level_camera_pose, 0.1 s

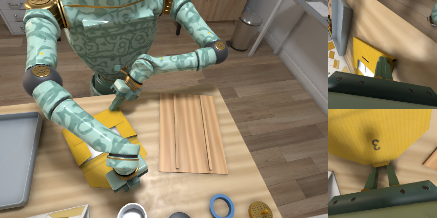R -37 683 176, 6 100 -8, 81 0 58, 24. L -132 668 467, -55 73 -40, 60 68 42, 0. Base. Camera 1479, 9 81 58, 99 -11 0
R491671294506600492581500558024 L467667367445573460560568542000 B500500500

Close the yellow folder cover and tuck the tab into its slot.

R489670296509599488581499558024 L467669367446575461561566543000
